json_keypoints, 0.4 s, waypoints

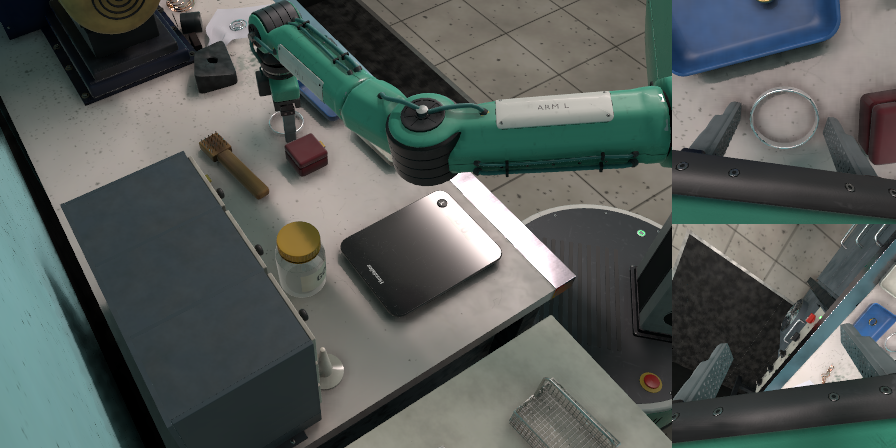R 531 -238 301, 0 0 -100, 0 100 0, 110. L 747 64 15, 0 1 -100, -42 91 1, 84. Camera 433 927 893, 15 -58 -80, -97 -22 -2
{"right": {"points": [530.5, -238.3, 421.2, 530.9, -303.0, 301.1, 530.7, -173.0, 301.4]}, "left": {"points": [747.2, 62.8, 134.8, 724.9, 110.7, 15.2, 769.0, 16.5, 14.5]}}

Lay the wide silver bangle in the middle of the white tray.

{"right": {"points": [530.5, -238.1, 421.3, 530.8, -303.0, 301.2, 530.6, -173.0, 301.4]}, "left": {"points": [746.5, 63.7, 135.7, 729.9, 99.1, 15.8, 762.8, 28.8, 15.6]}}
